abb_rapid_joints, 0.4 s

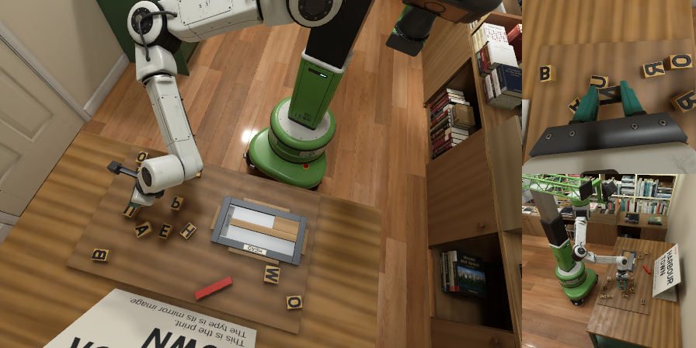R joints 67 75 -123 106 30 -81 -55, 820 -250 90, 27 -52 -81, -90 -43 -3, 41. Torso joints 574. Base. Camera 862 155 794, -38 -16 -91, -49 87 6
MoveAbsJ [67.1,74.6,-123.2,106.5,30.2,-81.4,-54.9], vmax, fine, tool0;
g_MoveTo 40.8;
Set_torso [574.3];
Set_base [0.0,0.0,0.0];

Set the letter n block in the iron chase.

MoveAbsJ [64.6,71.0,-121.8,118.2,32.0,-92.6,-44.7], vmax, fine, tool0;
g_MoveTo 31.1;
Set_torso [573.2];
